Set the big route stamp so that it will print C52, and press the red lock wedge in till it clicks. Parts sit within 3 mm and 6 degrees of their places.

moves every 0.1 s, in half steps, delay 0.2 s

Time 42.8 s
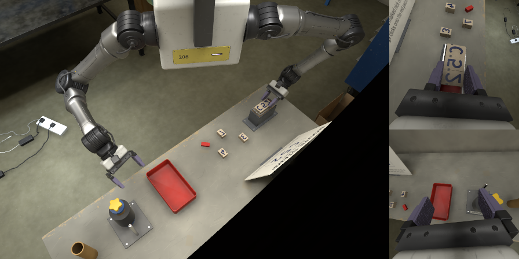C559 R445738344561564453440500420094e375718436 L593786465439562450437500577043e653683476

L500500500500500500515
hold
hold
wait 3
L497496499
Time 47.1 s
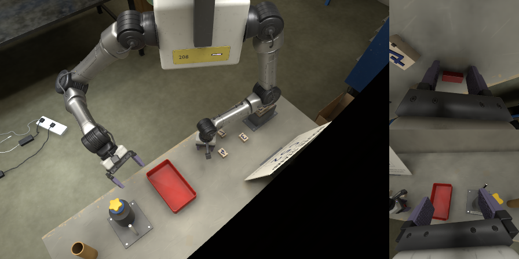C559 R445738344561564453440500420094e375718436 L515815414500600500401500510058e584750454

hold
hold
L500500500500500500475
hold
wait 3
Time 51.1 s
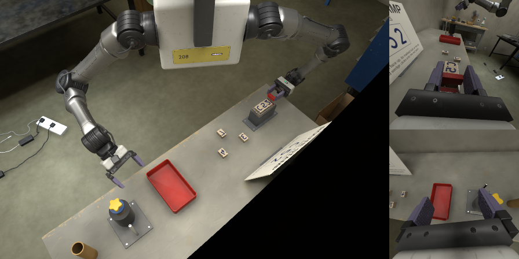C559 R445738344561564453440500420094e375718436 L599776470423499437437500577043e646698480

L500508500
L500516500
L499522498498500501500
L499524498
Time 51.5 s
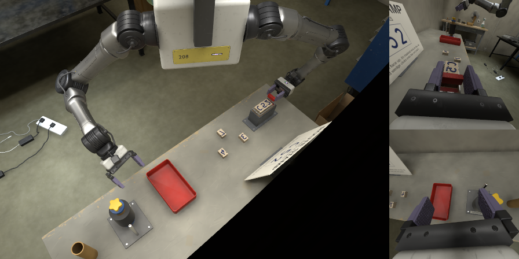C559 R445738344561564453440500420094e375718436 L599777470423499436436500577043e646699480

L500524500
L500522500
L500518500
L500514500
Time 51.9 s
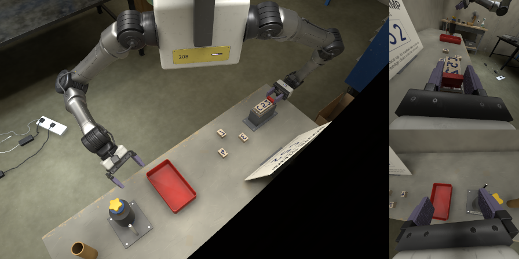C559 R445738344561564453440500420094e375718436 L599782470423498436436500577043e643704481

L500510500
L498510501
L498512501
L498514501
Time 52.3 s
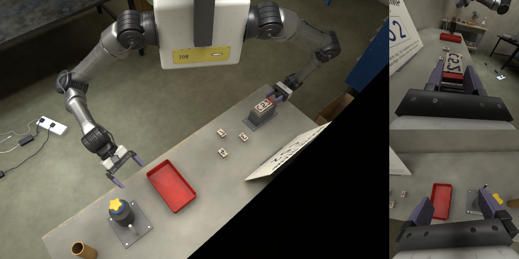C559 R445738344561564453440500420094e375718436 L599785470423497437437500577043e641706481

L497514502
hold
L497510502
L497508502
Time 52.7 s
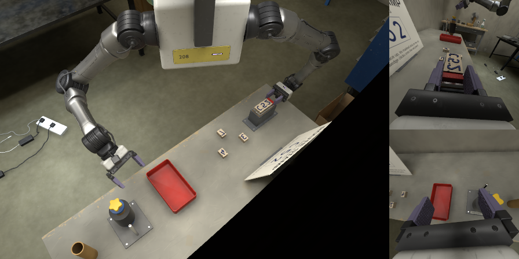C559 R445738344562564453440500420094e375718436 L599785470423496436436500577043e641707481

L497504502
L497502502
L498500501
hold
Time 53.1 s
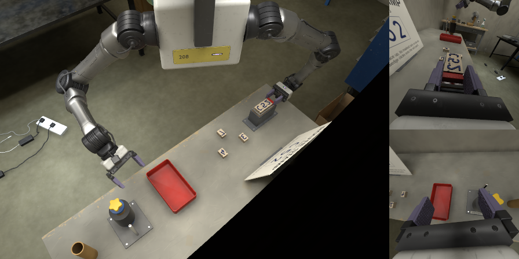C559 R445738344561564453440500420094e375718436 L599785470423498436436500577043e642706481

hold
L498500501500500500523
hold
hold
hold
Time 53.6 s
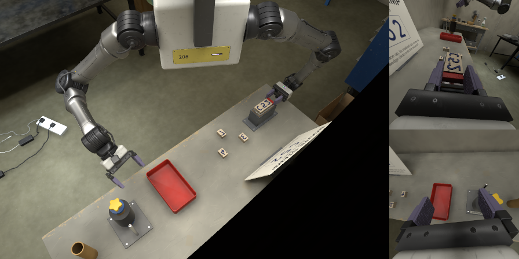C559 R445738344561564453440500420094e375718436 L599785470423499436436500577043e642706481

hold
hold
L500500500
hold
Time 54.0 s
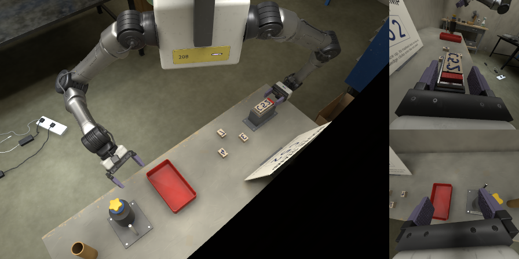C559 R445738344561564453440500420094e375718436 L599785470423499436436500577066e642706481

L501492502
L501476502
L504458502504500495500
L508446505513500483500
L512442509521500473500
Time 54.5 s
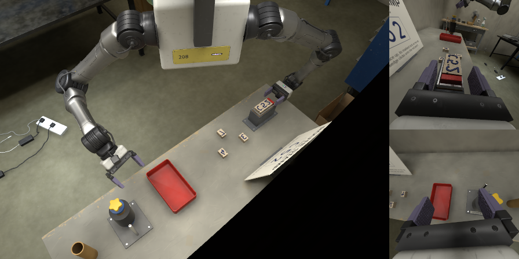C559 R445738344561564453440500420094e375718436 L599780470423500436436500577066e645701481

L516444514527500467500
L518448514527500467500
L519452516526502470500
L518458514520500476500
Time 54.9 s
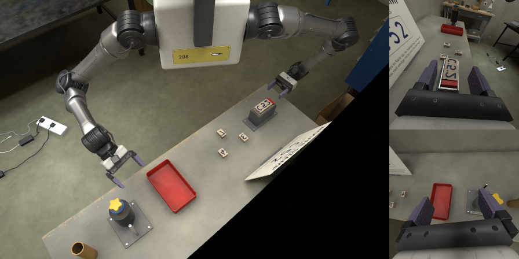C559 R445738344561564453440500420094e375718436 L602768473426529439436501577066e654679477

L515466512515500483500
L508476509510500489500
L505488504
hold
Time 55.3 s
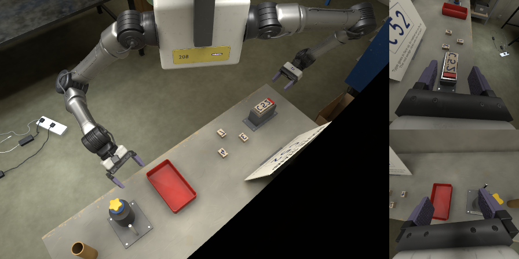C559 R445738344561564453440500420094e375718436 L605761475431545443437500577066e656665472

hold
hold
hold
hold
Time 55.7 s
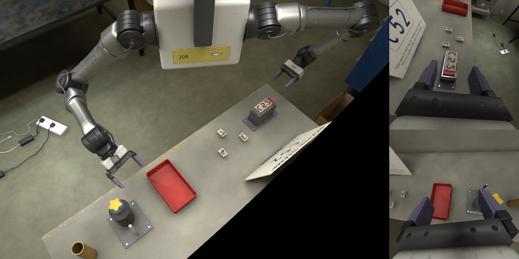C559 R445738344561564453440500420094e375718436 L605760475432547444436500577066e656665472

hold
hold
hold
hold
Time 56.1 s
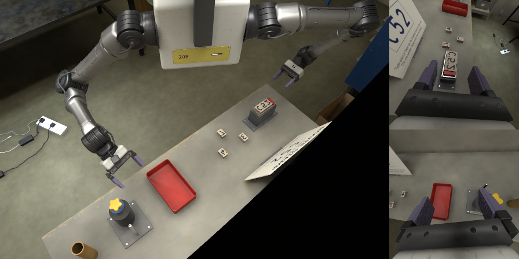C559 R445738344561564453440500420094e375718436 L605760475432546444437500577066e656665472

hold
hold
hold
hold
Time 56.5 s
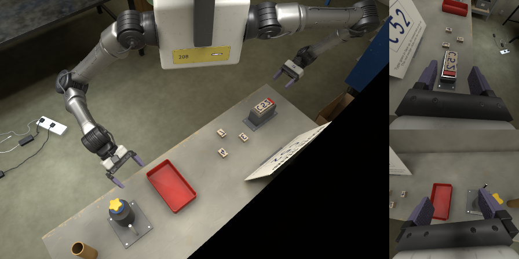C559 R445738344561564453440500420094e375718436 L605760475432546444437500577066e656665472

done
